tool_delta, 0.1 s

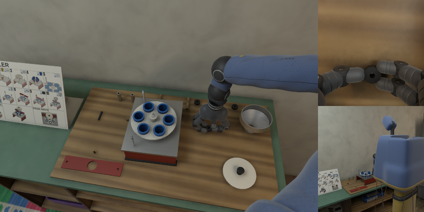R 188 882 539, 0 100 0, -98 0 22, 17, tips 0 -21 157, 15 18 160, -15 18 159. Camera 907, -3 79 61, 100 4 0

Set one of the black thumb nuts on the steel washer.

R500500488500500499485t500506498i500495498m500496498
